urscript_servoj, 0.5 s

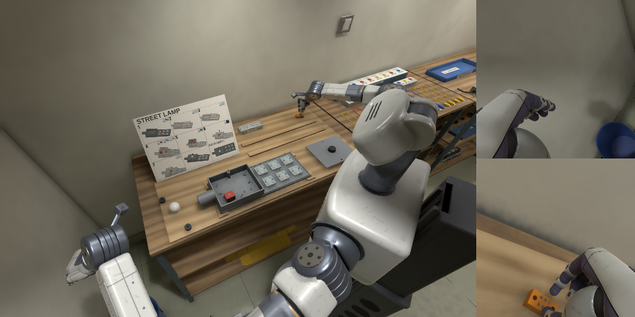R joints 94 87 -107 86 -121 54 -119, 502 -652 50, 0 0 -100, 68 -74 0, 6, tips 16 32 124, 16 63 124, 6 43 73, -10 40 65, -21 39 59. L joints 52 74 -31 100 55 -89 47, 543 512 202, 0 0 -100, -83 -55 0, 96, tips 15 12 123, 21 -106 124, 4 -106 125, -13 -107 122, -28 -104 102. Torso joints 641. Base. Camera 97 454 854, 43 -54 -72, -80 -60 -4
servoj([1.6446, 1.5131, -1.8746, 1.5069, -2.1184, 0.9495, -2.0786]) # right
rq_move(238) # right
set_thumb([0.016, 0.032, 0.124]) # right
set_index([0.016, 0.063, 0.124]) # right
set_middle([0.006, 0.043, 0.073]) # right
set_ring([-0.010, 0.040, 0.065]) # right
set_little([-0.021, 0.039, 0.059]) # right
servoj([0.9062, 1.2859, -0.5324, 1.7506, 0.9521, -1.5607, 0.8262]) # left
rq_move(0) # left
set_thumb([0.015, 0.012, 0.123]) # left
set_index([0.021, -0.106, 0.124]) # left
set_middle([0.004, -0.106, 0.125]) # left
set_ring([-0.013, -0.107, 0.122]) # left
set_little([-0.028, -0.104, 0.102]) # left
set_torso([0.641])
set_base([0.000, 0.000, 0.0000])

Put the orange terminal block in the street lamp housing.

servoj([1.6179, 1.5045, -1.8865, 1.4994, -2.1316, 0.9157, -2.0511]) # right
rq_move(240) # right
set_thumb([0.015, 0.035, 0.123]) # right
set_index([0.016, 0.061, 0.124]) # right
set_middle([0.006, 0.044, 0.073]) # right
set_ring([-0.010, 0.040, 0.064]) # right
servoj([0.9070, 1.2849, -0.5328, 1.7505, 0.9512, -1.5616, 0.8263]) # left
set_base([0.000, 0.000, 0.0001])
